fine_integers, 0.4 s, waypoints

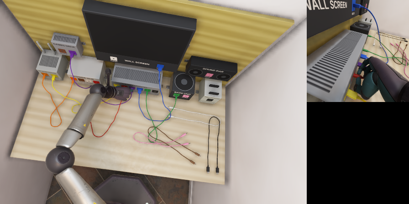R 744 75 54, 45 5 -89, -2 -100 -6, 1, tips 15 35 105, 19 58 107, 6 45 62, -11 43 55, -22 42 51. Base. Camera 310 -27 1158, 33 -6 -94, 11 -99 11
74426,7529,5356,-30034,541,-7101,134,1460,3510,10480,1863,5808,10690,624,4479,6234,-1066,4308,5538,-2214,4167,5063,0,0,0

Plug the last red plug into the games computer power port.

73065,7450,6581,-30037,398,-7060,1161,1655,2851,10584,1753,6365,10833,624,4482,6228,-1083,4323,5504,-2219,4159,5124,-13,1,2
